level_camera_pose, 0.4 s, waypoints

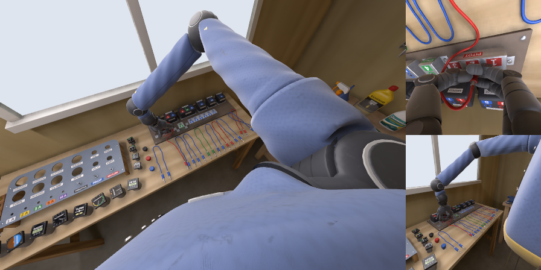R -272 801 567, 8 93 36, -97 16 -18, 0, tips 0 -13 156, 15 -4 155, -15 14 159. Base. Head -24 57. Camera 855, 0 84 55, 100 0 0
R432700392508593536403516482000t500500500i500500500m500500500 B500500500 E500500

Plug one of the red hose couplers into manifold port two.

R432697389509593536403517481007t500494501i500510501m500506500 E501500
